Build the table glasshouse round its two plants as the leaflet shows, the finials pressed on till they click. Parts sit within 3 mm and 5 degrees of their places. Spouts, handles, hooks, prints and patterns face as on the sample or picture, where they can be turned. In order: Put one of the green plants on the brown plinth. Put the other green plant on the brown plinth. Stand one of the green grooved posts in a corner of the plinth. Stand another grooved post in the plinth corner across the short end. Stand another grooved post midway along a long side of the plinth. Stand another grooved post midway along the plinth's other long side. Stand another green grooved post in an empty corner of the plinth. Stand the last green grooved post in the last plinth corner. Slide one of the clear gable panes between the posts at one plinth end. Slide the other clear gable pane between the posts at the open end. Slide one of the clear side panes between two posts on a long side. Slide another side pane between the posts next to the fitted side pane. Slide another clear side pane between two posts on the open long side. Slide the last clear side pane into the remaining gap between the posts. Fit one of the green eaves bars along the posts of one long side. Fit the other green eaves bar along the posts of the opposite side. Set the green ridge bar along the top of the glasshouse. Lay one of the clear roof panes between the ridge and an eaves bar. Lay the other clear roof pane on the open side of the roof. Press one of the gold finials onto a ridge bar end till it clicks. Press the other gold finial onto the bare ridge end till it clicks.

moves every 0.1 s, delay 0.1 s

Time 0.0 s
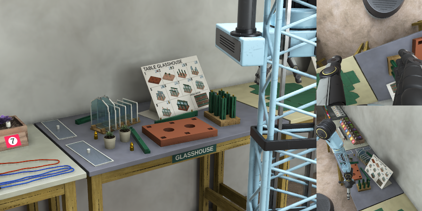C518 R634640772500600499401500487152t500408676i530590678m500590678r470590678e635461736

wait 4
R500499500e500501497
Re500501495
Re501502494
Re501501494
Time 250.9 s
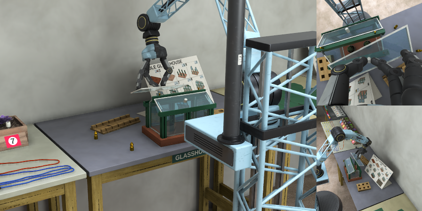C518 R504642772517590459402513488007t500483675i530595676m500514678r470595676e560519732

R534507499498511492500
R523514500499507495500
R510514501
R503509500500501499500
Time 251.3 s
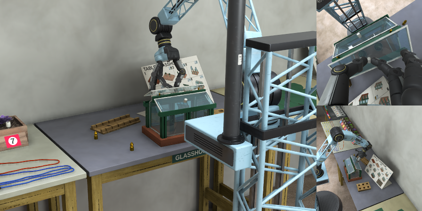C518 R517645772519587455403522502007t500483675i530595676m500514678r470595676e564517731

hold
hold
hold
hold
hold
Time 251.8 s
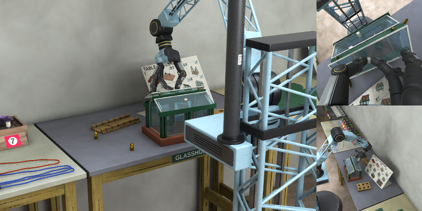C518 R517647772519587455403523503007t500483675i530595676m500514678r470595676e564518732

R500502500
R499504499
R499506498
R500505498
R501505498
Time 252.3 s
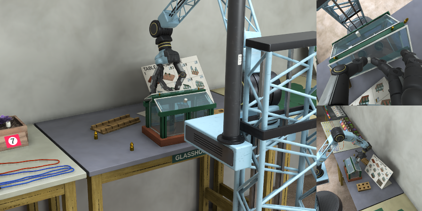C518 R517648771519587455403523503007t500483675i530595676m500514678r470595676e563518732

R501504499
R501504499
R500504499
R500505499
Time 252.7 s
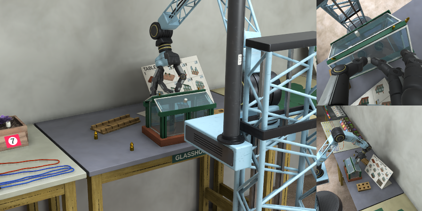C518 R517650771519587455403523503007t500483675i530595676m500514678r470595676e563519733

R500505500
hold
hold
hold
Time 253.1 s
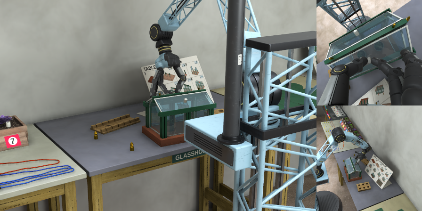C518 R517652771519587455403523503007t500483675i530595676m500514678r470595676e563519734

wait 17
Rt500516493m500474487
Rt500508497m500487495
Rt500499500m500499500
Rm500501500
Rt500499500
Rt500499500m500500499
Rt500498500m500501500
Rt500494500i500504498m500506500r500504498
Rt500490501i500516491m500509500r500515492
Rt500489501i500520488m500507500r500517491
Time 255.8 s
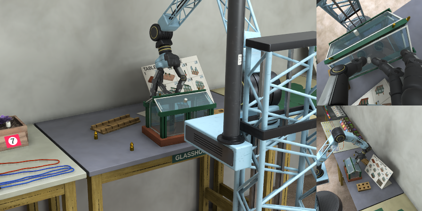C518 R517652771519587455403523503013t500481675i530596676m500517678r470595676e563519734

Rt500490501i500516490m500503500r500516490
Rt500492501i500514490r500514490
Ri500511492r500512491
R500498501
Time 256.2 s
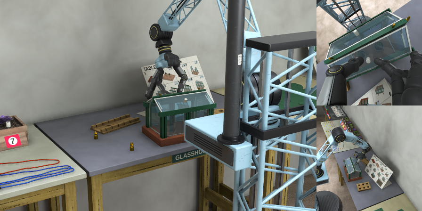C518 R517652771519587455403523502029t500472675i530616664m500524678r470615665e563519734

R499493504i500503497r500505496
R497482506500500500500t500501501i500501499
R495470506t500505500i500503497r500502498
R488468493503501501500
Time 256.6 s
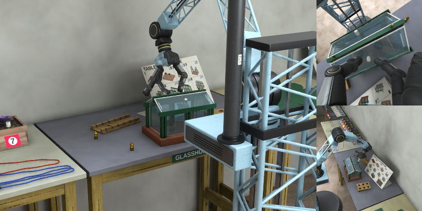C518 R516648772519587455403523502032t500468676i530621660m500524678r470623658e563519733

R479474474507502502500t500504500
R471483459510503503500i500504496
R467491454511504504500
R467497454511504504500
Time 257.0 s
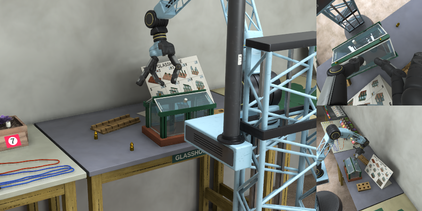C518 R508637763516591463402520507027t500473676i530622660m500524678r470624657e564511719

R467500454511504504500i500504496
R467500453510504505500i500503497
R467501453510504506500
R468503454511504506500
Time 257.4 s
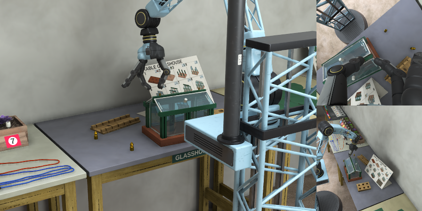C518 R494637743508597477402512516027t500474676i530622660m500524678r470624657e564504702

R468506454511504505500
R469514456509504505500
R471525460508503505500i500503497
R477537469507503505500
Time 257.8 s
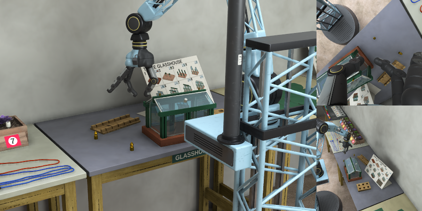C518 R481641724500600493403502523027t500474676i530621660m500524678r470624657e563501691

R484546478505502504500
R491551487503501502500i500503497
R496553494
R499548499500500501500
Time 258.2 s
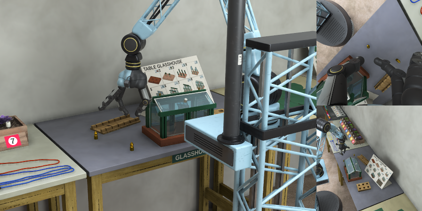C518 R473659714496600501403496526027t500474676i530620661m500524678r470624657e552504694

R501540501i500503497
R501529501
R501518500i500503497
R501509500i500507494
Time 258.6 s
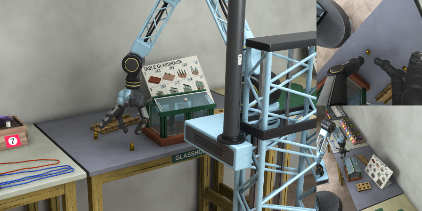C518 R473676713495600501403495526027t500474676i530618663m500524678r470624657e539511702

hold
Ri500508493
Ri500503497
hold
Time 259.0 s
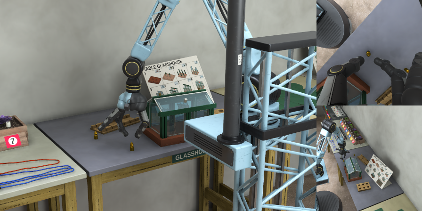C518 R473679713495600501403495526027t500474676i530624658m500524678r470624657e538512702

hold
R500505500
R501510500
R501516501
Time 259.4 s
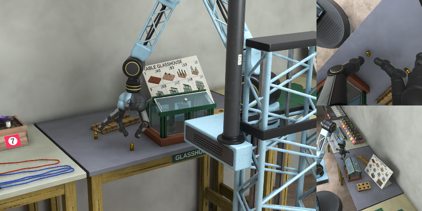C518 R473679713495600501403495526027t500474676i530625657m500524678r470624657e537512702

R501519500
R500520500
R500517500
R500513500501500500500
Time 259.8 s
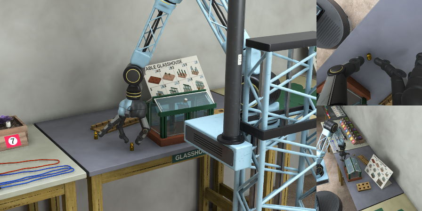C518 R473687714495600501403495526027t500474676i530625657m500524678r470624657e531516705

R500510500
hold
hold
R501499500
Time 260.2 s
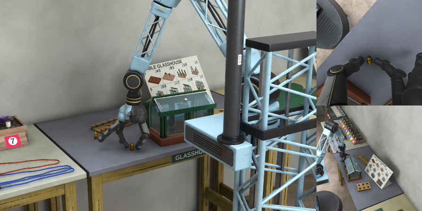C518 R473691714495600501403495525027t500474676i530625657m500524678r470624657e527519705

hold
Rt500503500m500498500
Rt500506500m500495500
hold
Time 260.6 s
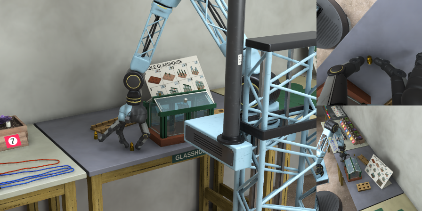C518 R473691714495600501403495525024t500475676i530625657m500523678r470624657e527518705

Rt500506500m500495500
Rt500506500m500495500
R500500500t500506500m500495500
Rm500495500
